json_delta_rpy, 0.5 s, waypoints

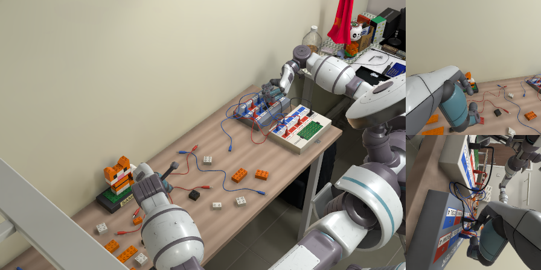R 804 -375 85, 62 65 -45, -70 71 5, 6, tips 24 39 133, 26 78 136, 8 54 93. L 638 399 277, 0 -58 -82, -100 1 0, 10, tips 24 -37 134, 26 -80 135, 8 -54 93. Camera -244 1157 1560, 50 -54 -68, -74 -67 -1

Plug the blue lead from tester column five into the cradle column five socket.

{"right": {"position": {"x": -23.0, "y": 5.9, "z": 55.4}, "rotation": {"roll": -2.8, "pitch": 7.8, "yaw": -4.2}, "grip": 0.06, "thumb": {"thumb_x": 0.0, "thumb_y": -0.2, "thumb_z": -0.2}, "index": {"index_x": 0.2, "index_y": -0.1, "index_z": -0.9}, "middle": {"middle_x": 0.0, "middle_y": 0.0, "middle_z": -0.1}}, "left": {"position": {"x": -0.3, "y": -0.2, "z": 0.1}, "grip": 0.09, "thumb": {"thumb_x": 0.0, "thumb_y": 0.6, "thumb_z": 0.5}, "index": {"index_x": -0.2, "index_y": 0.1, "index_z": -0.1}, "middle": {"middle_x": 0.0, "middle_y": -0.1, "middle_z": 0.2}}}
